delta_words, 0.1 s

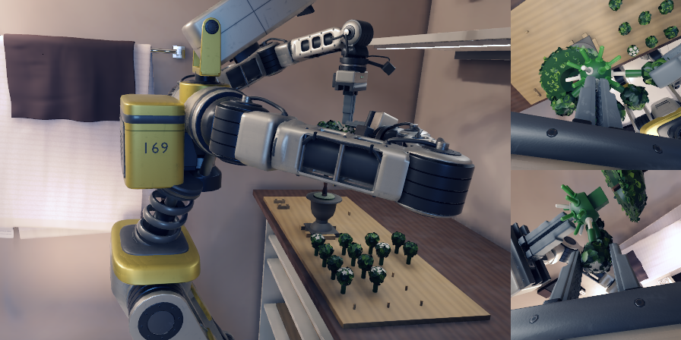R 230 157 1021, -41 5 91, -30 94 -19, 34. L 242 133 1100, 0 100 0, -50 0 -87, 4. Base. Camera 1255, 1 25 97, 100 -6 0

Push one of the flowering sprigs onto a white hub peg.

R right 2 down 2 away 9 tipaway 0 close 1 L right 0 close 4 B500500500
